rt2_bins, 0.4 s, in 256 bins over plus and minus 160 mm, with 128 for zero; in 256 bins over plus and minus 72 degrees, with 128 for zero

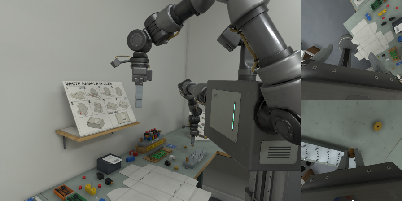R -11 -739 83, 0 0 -100, -18 -98 0, 18. L 457 9 522, 0 0 -100, 0 -100 0, 110. Camera 467 640 605, -8 -99 -12, -100 8 3

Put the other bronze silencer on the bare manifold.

0 85 137 121 128 128 172 231 128 128 128 128 128 128 0
